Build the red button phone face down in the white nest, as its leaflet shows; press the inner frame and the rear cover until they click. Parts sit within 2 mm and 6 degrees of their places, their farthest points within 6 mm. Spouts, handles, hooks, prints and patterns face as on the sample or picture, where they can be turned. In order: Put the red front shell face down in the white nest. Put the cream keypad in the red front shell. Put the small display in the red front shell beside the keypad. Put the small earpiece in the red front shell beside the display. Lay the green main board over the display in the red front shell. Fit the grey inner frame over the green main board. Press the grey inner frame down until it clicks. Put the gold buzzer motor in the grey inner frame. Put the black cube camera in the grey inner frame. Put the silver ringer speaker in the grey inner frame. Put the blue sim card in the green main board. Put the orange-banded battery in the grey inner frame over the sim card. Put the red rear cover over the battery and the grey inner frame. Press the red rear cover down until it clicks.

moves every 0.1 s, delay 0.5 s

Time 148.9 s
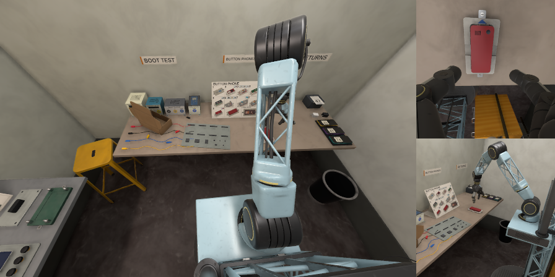C552 R612672419510599496599490505080t500448676i530625657m500551678r470625657e546536351

R500498500
hold
hold
hold
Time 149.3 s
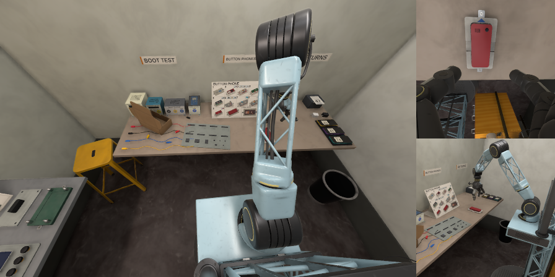C552 R613665419510599496599490505080t500448676i530625657m500551678r470625657e545532348

hold
hold
hold
hold
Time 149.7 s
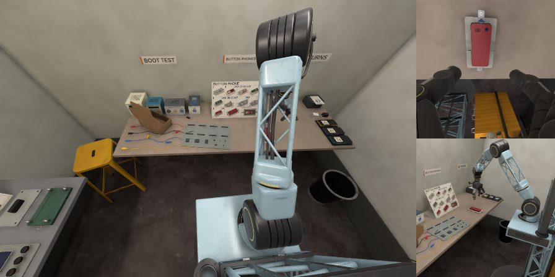C552 R613664419510599496599490505080t500448676i530625657m500551678r470625657e545532347

hold
hold
hold
hold
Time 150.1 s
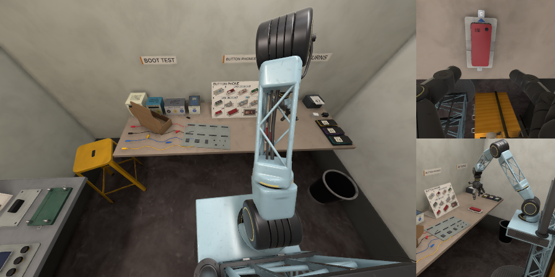C552 R613664419510599496599490505080t500448676i530625657m500551678r470625657e545532347

done
